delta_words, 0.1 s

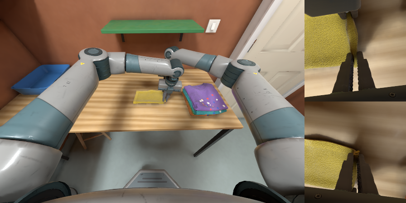R 92 518 564, -9 99 -12, 100 8 -4, 10. L 88 518 469, -9 99 13, 100 9 -3, 9. Base. Head 0 49. Camera 554, 0 76 66, 100 0 0

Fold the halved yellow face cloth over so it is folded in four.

R left 1 up 8 tipright 1 close 4 L left 1 up 7 tipright 1 close 4 E499500
